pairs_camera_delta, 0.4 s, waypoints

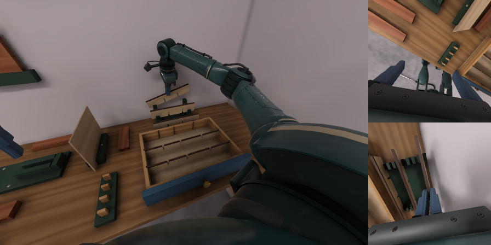R -85 -158 640, -9 63 77, -35 -75 56, 5. L -340 71 182, 0 78 62, 78 -39 49, 110. Base. Camera 440, 0 -78 -62

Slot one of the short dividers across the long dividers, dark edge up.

R: position x=-1 y=-7 z=-3 rotation rx=-2.8 ry=+1.7 rz=-1.2 grip=-5 | L: position x=+0 y=+0 z=+0 | base forward=+0 left=+0 turn_left=+0.0
